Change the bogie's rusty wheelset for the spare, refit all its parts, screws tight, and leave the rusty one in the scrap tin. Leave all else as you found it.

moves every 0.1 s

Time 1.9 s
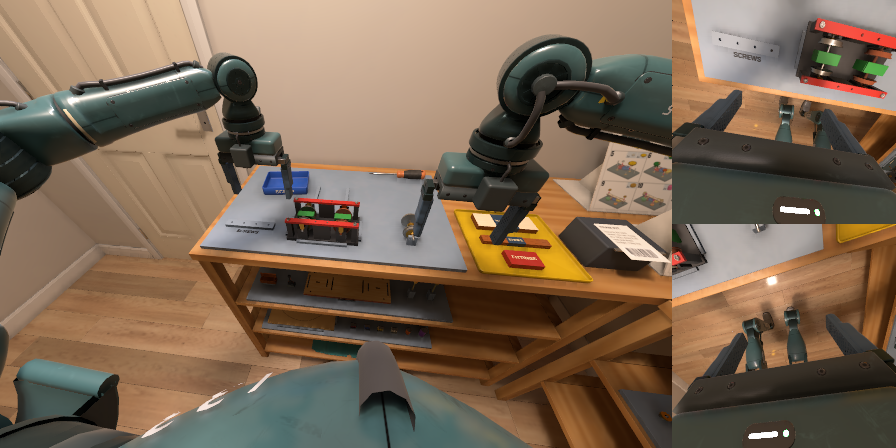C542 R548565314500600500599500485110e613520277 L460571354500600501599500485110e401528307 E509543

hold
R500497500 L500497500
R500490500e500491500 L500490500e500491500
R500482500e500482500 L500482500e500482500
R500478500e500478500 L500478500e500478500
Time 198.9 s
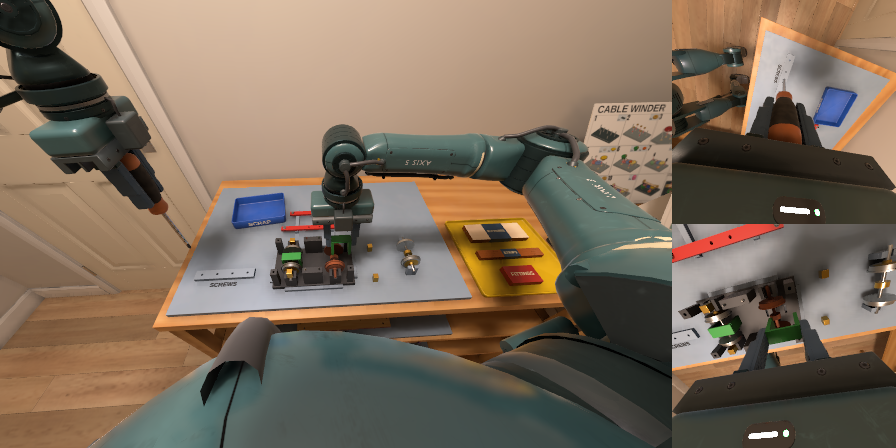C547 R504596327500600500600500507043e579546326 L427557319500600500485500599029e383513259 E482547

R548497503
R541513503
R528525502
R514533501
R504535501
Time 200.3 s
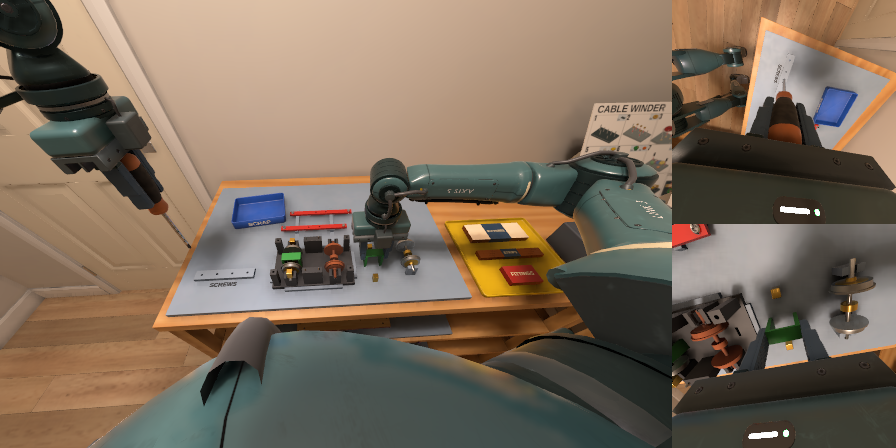C547 R522612328500600500600500507043e596551316 L427557319500600500485500599029e382513259 E482547

hold
R500500500500500500510
hold
hold
hold
R500498500
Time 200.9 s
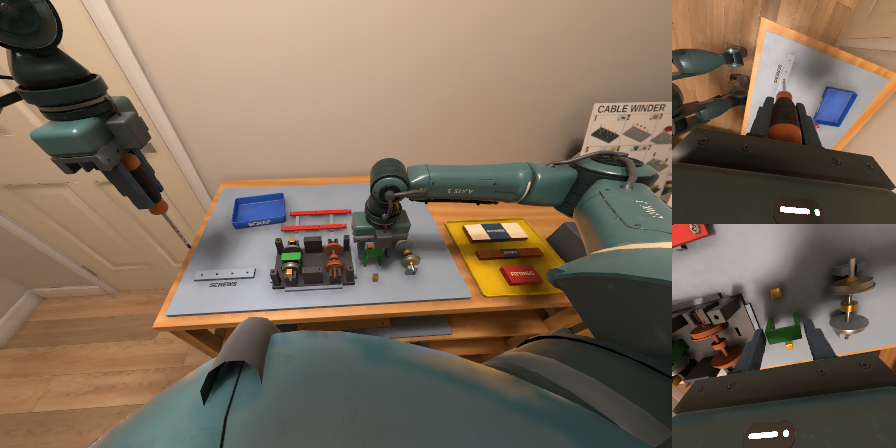C547 R522612328500600500600500507053e596551317 L427557319500600500485500599029e382513259 E482547

R500492500
R498484500500500500479
R494473499
R485471499
R469483498
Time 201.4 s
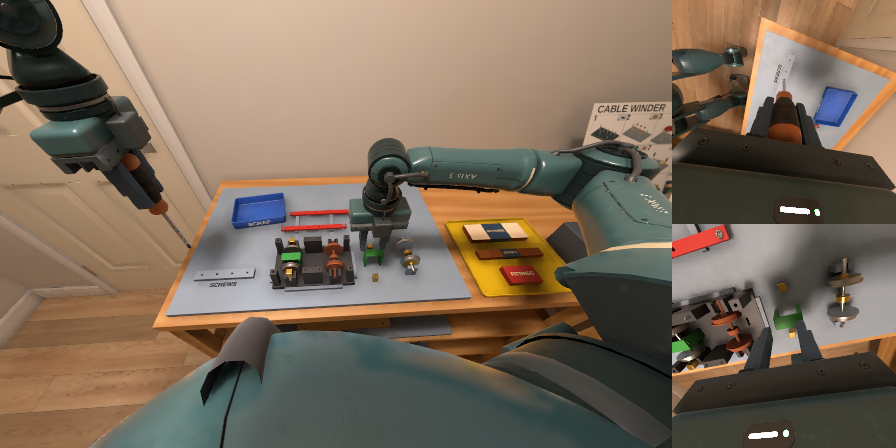C547 R519601328500600500600500507032e593548319 L427557319500600500485500599029e382513259 E482547

R457496497
R455500497
R463501497
R477505498
R489507500500500501500
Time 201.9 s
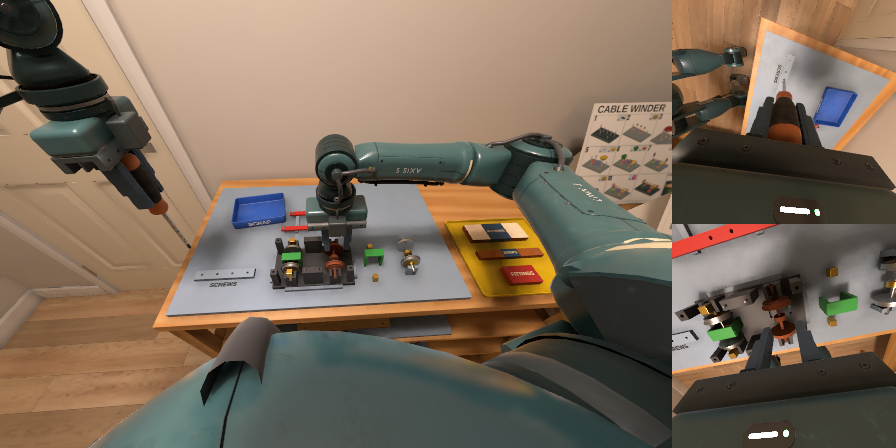C547 R499601327501600500600499507032e574550327 L427557319500600500485500599029e383513259 E482547

R496505500
hold
hold
hold
hold
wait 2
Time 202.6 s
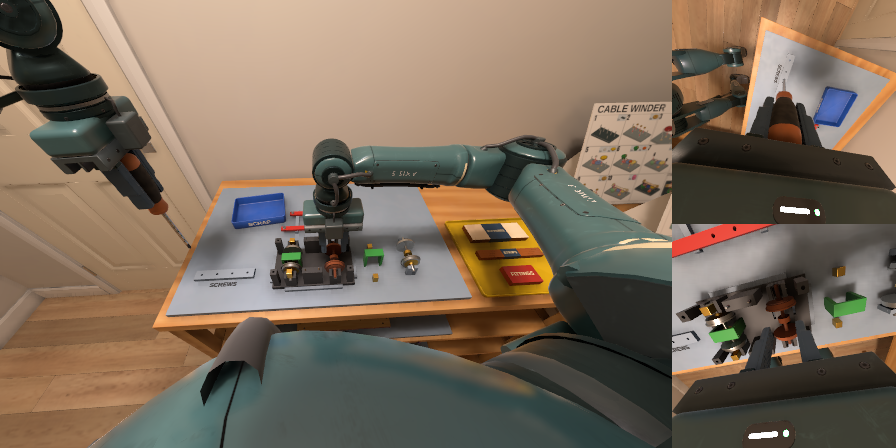C547 R498602327500600500600500507032e573550327 L427557319500600500485500599029e382513259 E482547

R500505500
R500512500
R500518500
R500521500
R501520500
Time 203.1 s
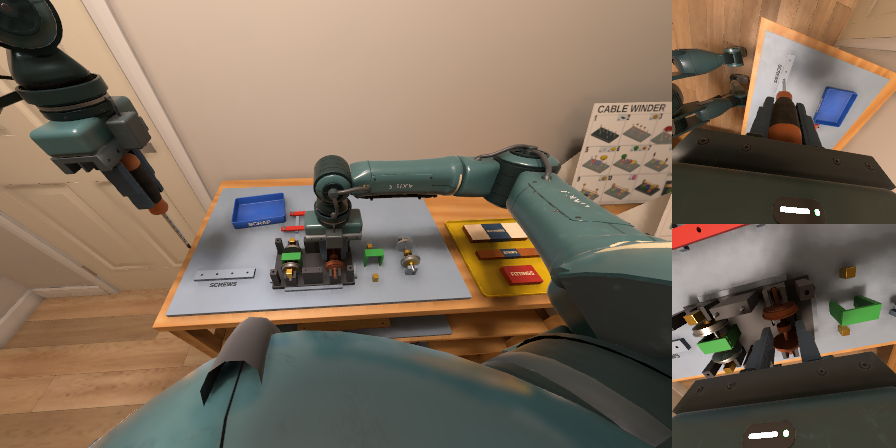C547 R498611326500600500600500507032e573554326 L427557319500600500485500599029e382513259 E482547

R500515500500500500468
R500507500
R500502500
hold
hold
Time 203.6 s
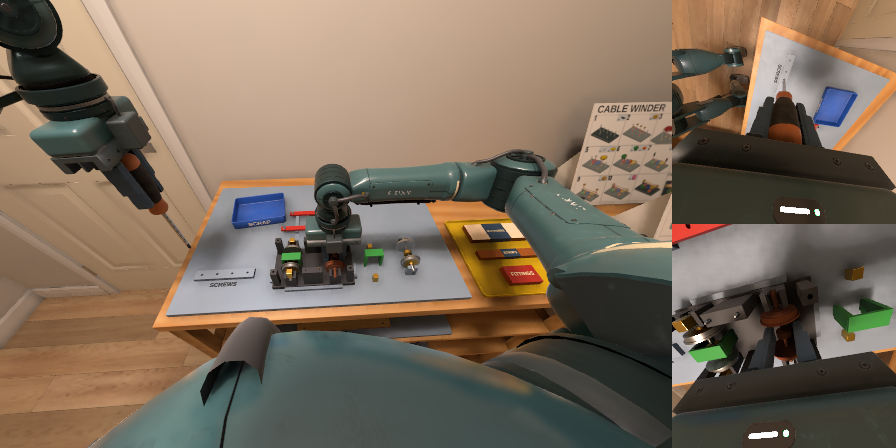C547 R498613327500600500600500507021e573555326 L427557319500600500485500599029e382513259 E482547

hold
hold
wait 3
R500495500
R500489500
R500481500
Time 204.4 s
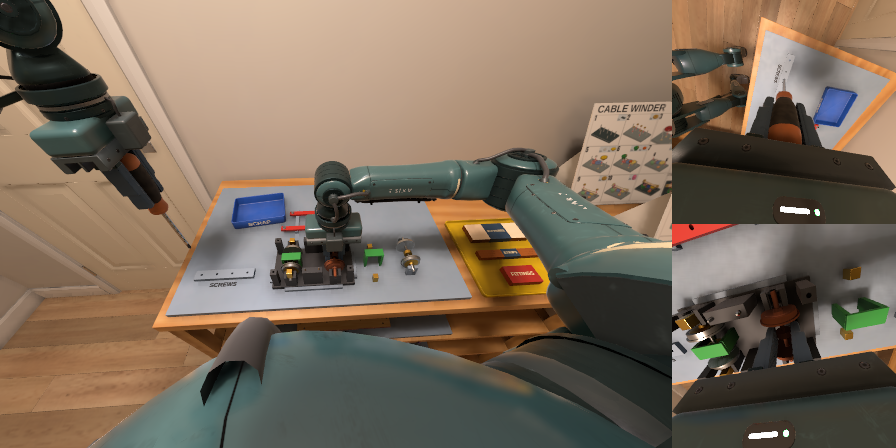C547 R498611327500600500600500507019e573555326 L427557319500600500485500599029e382513259 E482547

R499474501501500500500
R493466505502503501500
R486465511503508502500
R473477522506515504500
R462492531508521506500
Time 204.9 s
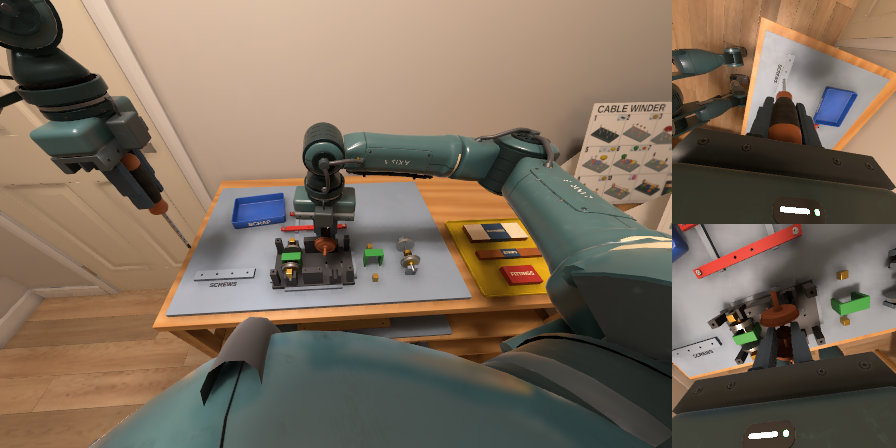C547 R492597332497600505600503494019e568548329 L427557319500600500485500599029e382513259 E482547

R457499535508524508500
R457500536509525509500
R457499536509525510500
R457499536508524510500
R457499536508524511500
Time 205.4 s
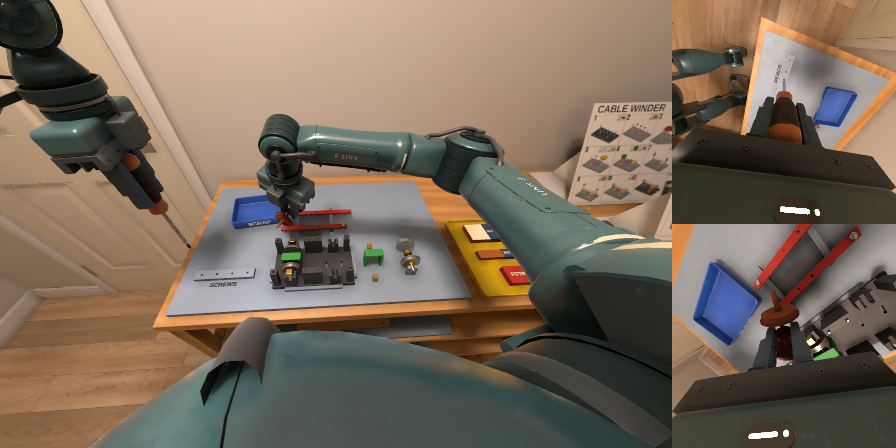C547 R468596351488597523585522452019e549549330 L427557319500600500485500599029e382513259 E482547

R457499536507524513500
R457499536507523514500
R458501535507522514500
R462509531506520513500
R468517526504517512500
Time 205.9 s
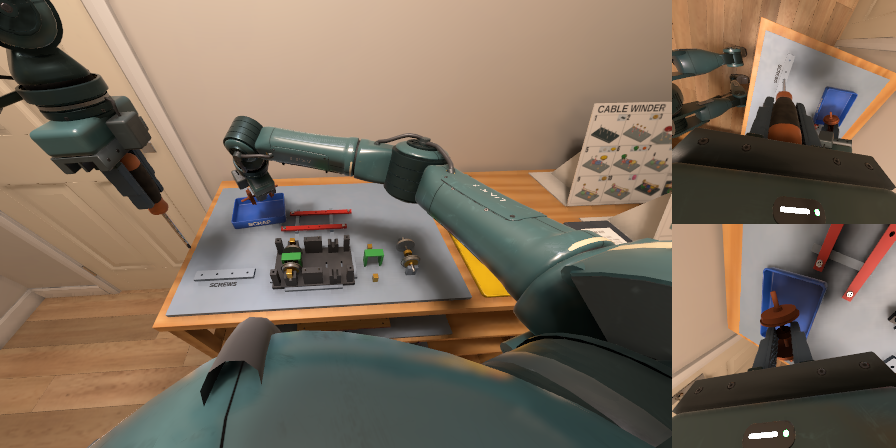C547 R446598370479589540551545426019e529551326 L427557319500600500485500599029e383513259 E482547

R481520516503510508500
R494518506
R500511501
hold
hold
